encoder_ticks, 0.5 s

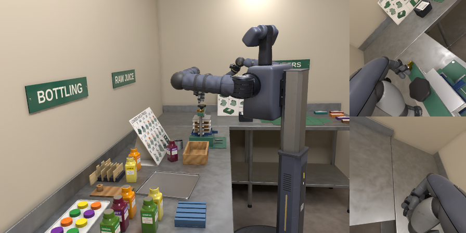R joints 123 79 -111 99 86 -66 20, 540 -450 1167, 0 0 -100, 100 0 0, 0, tips 21 44 81, 17 48 125, 6 44 74, -10 40 66, -22 38 59. L joints 95 17 -87 88 91 -58 5, 534 -86 1122, 1 1 -100, -39 92 0, 68, tips 15 -5 124, 24 -89 126, 6 -88 125, -10 -40 65, -21 -39 59. Torso joints 762. Base. Camera -547 1422 1414, 64 -74 -21, -76 -65 -5
3451,2948,786,3170,3021,1300,2280,0,21,44,81,17,48,125,6,44,74,-10,40,66,-22,38,59,3132,2242,1054,3055,3086,1393,2107,68,15,-5,124,24,-89,126,6,-88,125,-10,-40,65,-21,-39,59,762,0,0,2048

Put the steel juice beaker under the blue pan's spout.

3451,2949,786,3169,3022,1300,2278,0,22,45,81,17,48,125,6,44,74,-10,40,66,-22,39,60,3143,2370,1008,3161,2924,1397,2217,78,15,0,124,24,-93,126,6,-94,125,-10,-41,66,-21,-39,59,762,0,0,2048
